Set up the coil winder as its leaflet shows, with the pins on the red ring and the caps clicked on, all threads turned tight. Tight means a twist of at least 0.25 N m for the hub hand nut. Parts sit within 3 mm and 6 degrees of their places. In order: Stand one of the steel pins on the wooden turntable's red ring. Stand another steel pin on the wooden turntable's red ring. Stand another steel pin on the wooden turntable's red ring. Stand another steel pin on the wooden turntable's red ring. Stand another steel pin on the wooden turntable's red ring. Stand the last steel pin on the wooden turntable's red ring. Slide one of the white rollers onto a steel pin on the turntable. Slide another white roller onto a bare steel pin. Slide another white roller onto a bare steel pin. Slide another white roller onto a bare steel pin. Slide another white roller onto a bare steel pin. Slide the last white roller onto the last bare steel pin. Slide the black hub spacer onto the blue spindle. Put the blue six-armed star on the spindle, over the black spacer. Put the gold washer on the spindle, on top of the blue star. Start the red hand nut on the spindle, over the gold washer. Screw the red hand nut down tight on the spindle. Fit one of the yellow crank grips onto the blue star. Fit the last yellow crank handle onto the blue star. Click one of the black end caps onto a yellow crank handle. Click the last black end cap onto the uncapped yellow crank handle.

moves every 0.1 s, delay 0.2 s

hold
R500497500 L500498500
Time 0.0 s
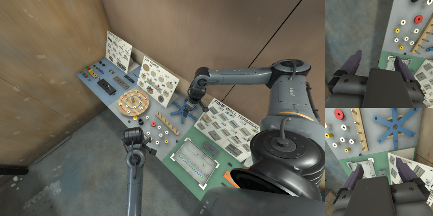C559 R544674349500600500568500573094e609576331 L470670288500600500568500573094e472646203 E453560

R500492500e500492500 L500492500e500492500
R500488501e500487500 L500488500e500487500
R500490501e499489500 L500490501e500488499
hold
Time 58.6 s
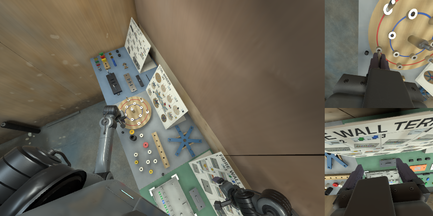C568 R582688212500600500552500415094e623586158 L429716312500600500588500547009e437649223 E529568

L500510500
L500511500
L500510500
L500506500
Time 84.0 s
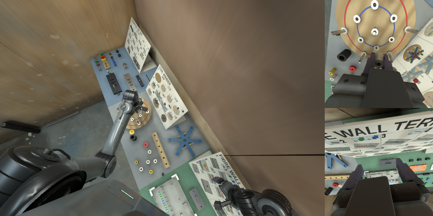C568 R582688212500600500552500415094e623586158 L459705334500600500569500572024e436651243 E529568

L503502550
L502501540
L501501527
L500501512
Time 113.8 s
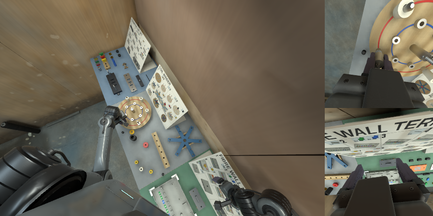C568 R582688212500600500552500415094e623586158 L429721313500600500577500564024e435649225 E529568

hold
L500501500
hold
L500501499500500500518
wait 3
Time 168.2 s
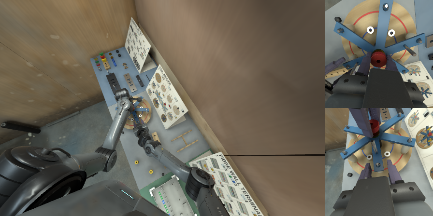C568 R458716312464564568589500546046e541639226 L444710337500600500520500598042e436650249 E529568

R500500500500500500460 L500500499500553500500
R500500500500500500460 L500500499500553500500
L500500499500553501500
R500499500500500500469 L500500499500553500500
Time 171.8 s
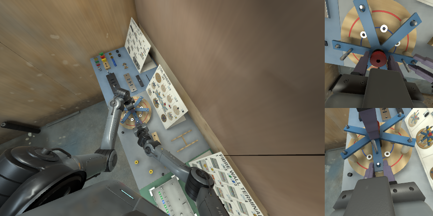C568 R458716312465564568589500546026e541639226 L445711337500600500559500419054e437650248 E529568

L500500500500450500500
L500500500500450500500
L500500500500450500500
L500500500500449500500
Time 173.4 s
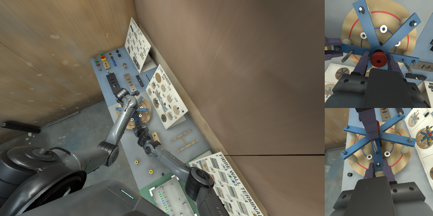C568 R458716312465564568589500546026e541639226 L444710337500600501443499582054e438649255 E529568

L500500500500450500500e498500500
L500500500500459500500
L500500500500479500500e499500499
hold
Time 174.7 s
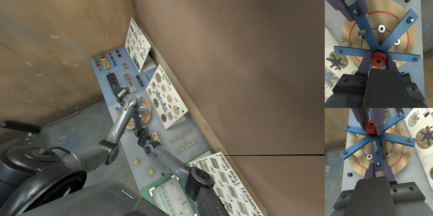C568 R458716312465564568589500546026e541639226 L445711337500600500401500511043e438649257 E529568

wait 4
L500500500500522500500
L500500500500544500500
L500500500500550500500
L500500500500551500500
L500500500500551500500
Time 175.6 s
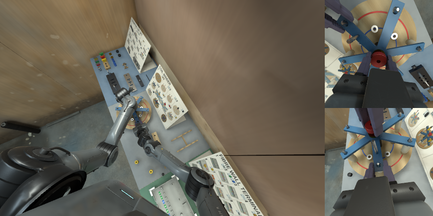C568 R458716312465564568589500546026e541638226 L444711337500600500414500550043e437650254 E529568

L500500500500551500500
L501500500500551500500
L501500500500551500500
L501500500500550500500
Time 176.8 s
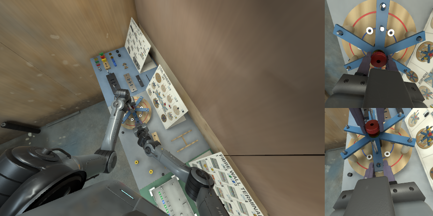C568 R458716312465564568589500546026e541639226 L444711337500600500596500527043e436650247 E529568

L500500498500550500500
L500500498500550500500
L500500499500551500500
L500500499500551500500
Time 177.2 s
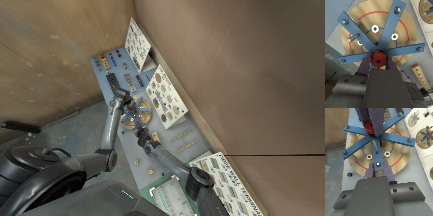C568 R458716312465564568589500546026e541639226 L445711337500600500588500452043e437650248 E529568

L499500499500550500500
L499500499500550500500
L499500499500550501500
L499500499500550501500
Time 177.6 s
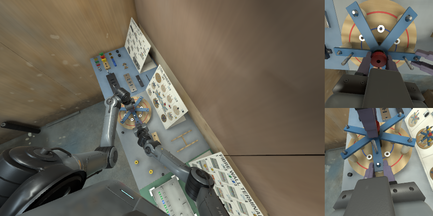C568 R458716312465564568589500546026e541639226 L445711337500600500528500404043e437650251 E529568

L499500499500551500500
L499500499500550500500
L499500500500550501500e497499507
L499500500500550500500e498500501
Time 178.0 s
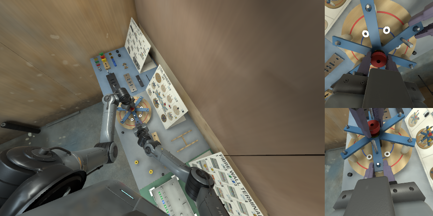C568 R458716312465564568589500546026e541639226 L445711337500600500452500412043e436649256 E529568

L499500500500547500511e499500498
L499500500500529500500
L500500500500510500500
hold
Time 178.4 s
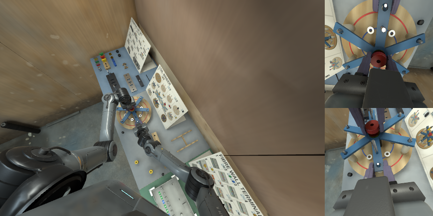C568 R458716312465564568589500546026e541638226 L445711337500600500407500464043e436649257 E529568

hold
hold
L500500500500496500500
L500500500500477500500
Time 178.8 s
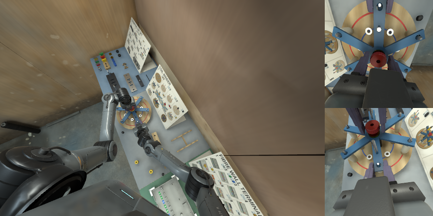C568 R458716312465564568589500546026e541639226 L445711336500600500405500468054e436649257 E529568

L500500500500457500500
L500500500501448500500
L500500500501446500500
L500500500500446500500
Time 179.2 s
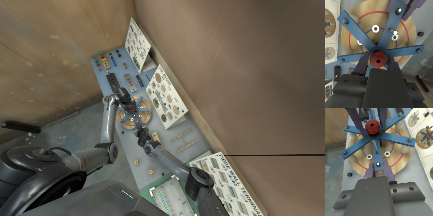C568 R458716312465564568589500546026e541639226 L445711337500600499428500430054e436650255 E529568

L500500500500447500500
L500500500500447500500
L500500500500447500500
L500500500500447500500
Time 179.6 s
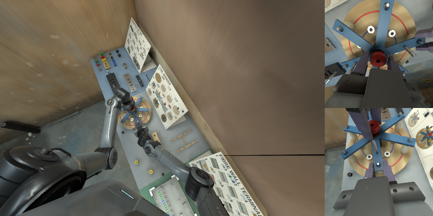C568 R458716312465564568589500546026e541639226 L444711336500600500503500400054e437650250 E529568

L500500500500447500500
L500499501500447500500
L500500501500447500500
L500500500500447500500
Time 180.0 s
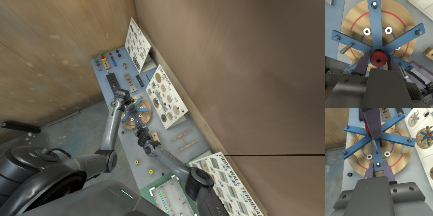C568 R458716312465564568589500546026e541639226 L444711336501600500575499434054e437650247 E529568

L500500499500447500500
L500500500500446500500
L500500500499447500500
L500500501499447500500
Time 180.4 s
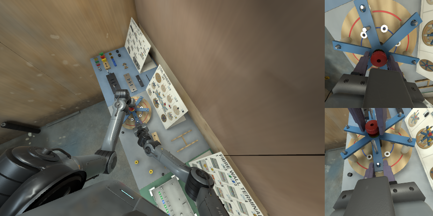C568 R458716312465564568589500546026e541639226 L445711336501600500599499511054e436650246 E529568

L500500501500447500500
L500500500500447501500
L500500500500447500500
L500500500500447500500
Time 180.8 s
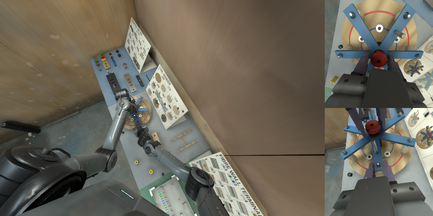C568 R458716312465564568589500546026e541639226 L444711337501600500560500580054e436650248 E529568

L501500500500447500500
L500500500500447500500
L500500500500447500500
L500500500499447500500
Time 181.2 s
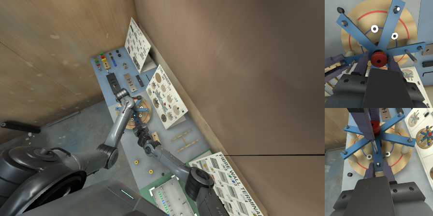C568 R458716312465564568589500546026e541639226 L445711337500600501482500598054e437650252 E529568

L500499501499447500500e500499510
L500500500500447501500e497500503
L500500499500450501500e498501499
L500500500500469500500
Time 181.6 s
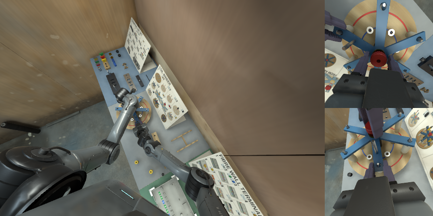C568 R458716312465564568589500546026e541639226 L444711337500600500416500554054e439649257 E529568

hold
L501500500500499500500
L501500500500500500460
L500500500500500500460
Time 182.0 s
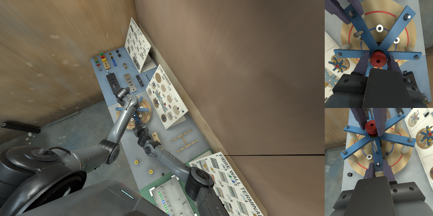C568 R458716312465564568589500546026e541639226 L444711337500600500402500519054e439649257 E529568

L500500500500500500460
hold
hold
L500500500500500500460
L500500500500500500490
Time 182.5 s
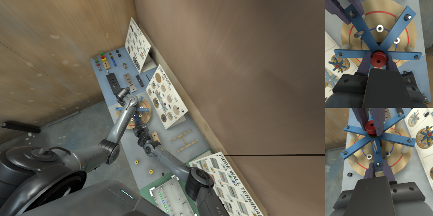C568 R458716312465564568589500546026e541639226 L445711336500600500402500518043e439649257 E529568

L500500500500500500490
L500500500500500500490
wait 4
L500500500500523500500
L500500500500546500500
L500500500500553500500
L500500500500554500500
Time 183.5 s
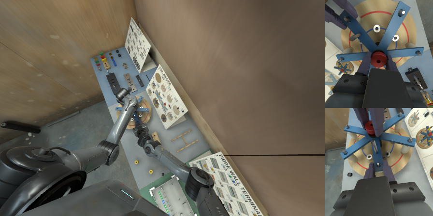C568 R458716312465564568589500546026e541639226 L445711337500600500409500541043e438649256 E529568

L500500500500554500500
L500500500500554500500
L501500500500554500500
L501500500500554500500
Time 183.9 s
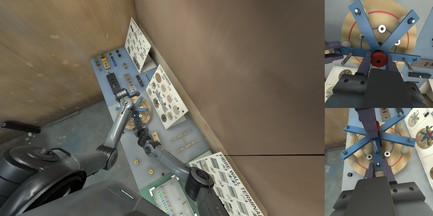C568 R458716312465564568589500546026e541639226 L444711337500600500468500595043e437650251 E529568

L501500499500554501500
L501500499500554501500
L501500499500553500500
L501500499500553500500
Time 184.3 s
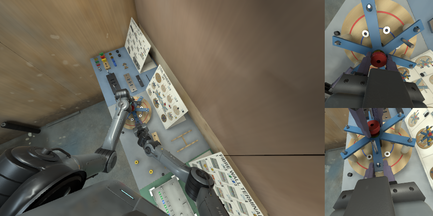C568 R458716312465564568589500546026e541639226 L444711337500600500548500588043e436650248 E529568

L501500499500554500500
L500500498500554500500
L500500498500554500500
L500500498500553500500
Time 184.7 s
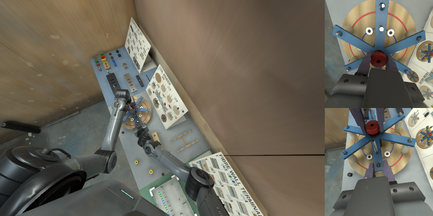C568 R458716312465564568589500546026e541639226 L445711337500600500597500525043e436650247 E529568

L500500498500553500500
L500500498500554501500
L499500498500554501500
L499500498500553501500
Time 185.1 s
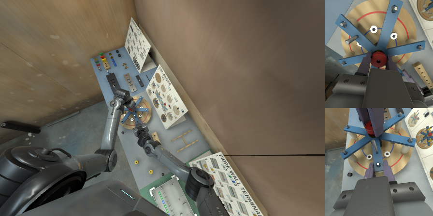C568 R458716312465564568589500546026e541639226 L445711337501600500584500446043e437650247 E529568

L499500499500553501500
L499500499500554501500
L499500499500553501500
L499500499500553501500e495498515
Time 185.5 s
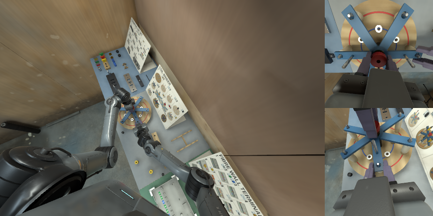C568 R458716312465564568589500546026e541639226 L445711337501600500517499402043e437650251 E529568

L499500499501553501500
L499500500501553500500e496499508
L499500500500553500500e499500501
L499500500500550500511e498500500
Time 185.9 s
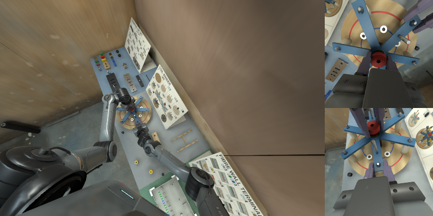C568 R458716312465564568589500546026e541639226 L445711337500600500440500420043e435649257 E529568

L499500500500531500500
hold
hold
hold
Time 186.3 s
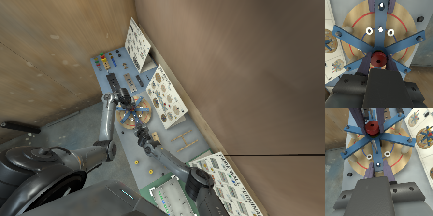C568 R458716312465564568589500546026e541639226 L445711336500600500406499466043e435649258 E529568

hold
L501500500500496500500
L501500500500478500500
L500500500500459500500
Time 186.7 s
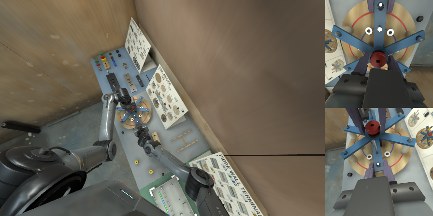C568 R458716312465564568589500546026e541639226 L444711337500600500406499465054e435649258 E529568

L500500500501450500500
L501500500501449500500
L500500500500449500500
L500500500500449500500
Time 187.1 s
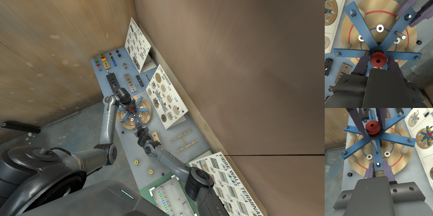C568 R458716312465564568589500546026e541639226 L444711336500600500444500417054e436650254 E529568

L500500500500449500500
L500500500500449500500
L500500501500449500500
L500500500500449500500
